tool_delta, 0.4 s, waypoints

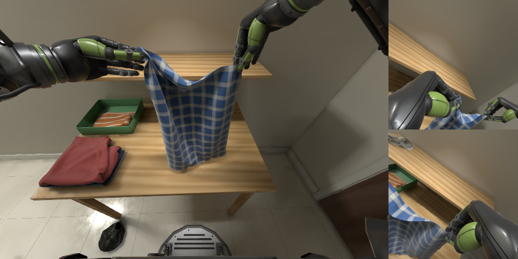R 115 124 357, -19 98 4, -18 -7 98, 0, tips 16 34 124, 22 47 124, 4 45 125, -12 47 122, -28 49 109. L -125 90 316, 97 16 20, 20 -1 -98, 0, tips 15 -42 124, 17 -51 126, 4 -46 125, -13 -47 122, -27 -49 110. Base. Head 0 46. Camera 606, 0 72 70, 100 0 0

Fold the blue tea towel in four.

R498485498501500503500t502522491i497488494m501494497r500500500l500501500 L499509495495480502500t503476489i502515495m500506497r500499500l500499500 B500500500
